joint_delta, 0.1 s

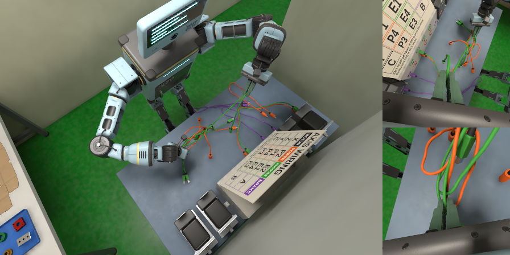R joints 98 58 -87 109 106 -72 -69, 419 -211 87, -20 43 -88, 91 41 0, 5. L joints 132 36 -78 86 116 -88 -20, 520 114 412, 10 -46 -88, -98 -21 0, 4. Torso joints 444. Base. Camera 807 -381 1198, -37 23 -90, 64 76 -7

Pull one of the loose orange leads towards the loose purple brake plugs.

R500500499500499499501496 L501500500499500498500496 B500500500
